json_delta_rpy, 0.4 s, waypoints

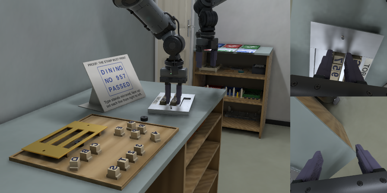R 249 -309 113, 0 0 -100, -59 -81 0, 74. L 270 76 39, 0 0 -100, 98 19 0, 29. Base. Camera -116 1145 382, 41 -87 -28, -91 -42 -1

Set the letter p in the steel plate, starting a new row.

{"right": {"position": {"x": 0.1, "y": 0.1, "z": 0.1}}, "left": {"position": {"x": 1.2, "y": 58.7, "z": 31.2}, "rotation": {"roll": -0.1, "pitch": -0.1, "yaw": -1.2}}, "base": {"forward": -0.1, "left": 0.1, "turn_left": 0.0}}
